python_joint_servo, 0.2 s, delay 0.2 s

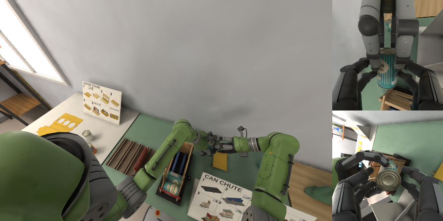R joints 14 -21 86 38 106 -140 125, 483 -106 277, 0 77 -64, 34 -60 -72, 62, tips 19 -39 147, 18 39 146, -18 39 146, -18 -38 146. L joints -22 -28 63 83 56 -98 63, 479 -79 264, 34 -60 -72, -94 -21 -27, 47, tips 19 30 146, 18 -32 146, -18 -31 146, -18 31 146. Torso joints 816. Base. Camera 107 29 863, 64 26 -73, 37 -93 0
right.servo_j([0.246, -0.368, 1.500, 0.664, 1.842, -2.440, 2.176])
right.gripper.move(0.062)
right.move_thumb(0.019, -0.039, 0.147)
right.move_index(0.018, 0.039, 0.146)
right.move_middle(-0.018, 0.039, 0.146)
right.move_ring(-0.018, -0.038, 0.146)
left.servo_j([-0.381, -0.482, 1.092, 1.444, 0.974, -1.713, 1.099])
left.gripper.move(0.047)
left.move_thumb(0.019, 0.030, 0.146)
left.move_index(0.018, -0.032, 0.146)
left.move_middle(-0.018, -0.031, 0.146)
left.move_ring(-0.018, 0.031, 0.146)
torso.move(0.816)
base.move(0.000, 0.000, 0.000)

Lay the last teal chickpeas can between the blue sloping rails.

right.servo_j([0.310, -0.341, 1.581, 0.566, 1.932, -2.553, 2.230])
right.move_ring(-0.018, -0.039, 0.146)
left.gripper.move(0.032)
left.move_thumb(0.019, 0.013, 0.141)
left.move_index(0.018, -0.005, 0.138)
left.move_middle(-0.018, -0.005, 0.138)
left.move_ring(-0.018, 0.005, 0.138)
